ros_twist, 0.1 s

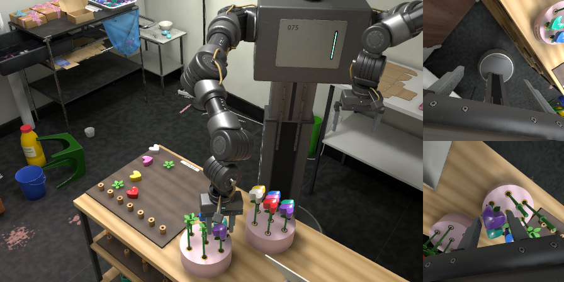R 665 -262 165, -1 -1 -100, 19 -98 1, 49. L 365 131 320, 0 0 -100, 0 -100 0, 110. Camera 1430 -232 1043, -80 -6 -60, -7 100 0

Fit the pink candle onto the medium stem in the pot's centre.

right_twist: {linear: {x: -0.112, y: -0.075, z: 0.094}, angular: {x: 0.00, y: 0.00, z: 0.00}}
right_gripper: {position: 0.049}
left_twist: {linear: {x: 0.000, y: 0.000, z: 0.000}, angular: {x: 0.00, y: 0.00, z: 0.00}}
left_gripper: {position: 0.110}
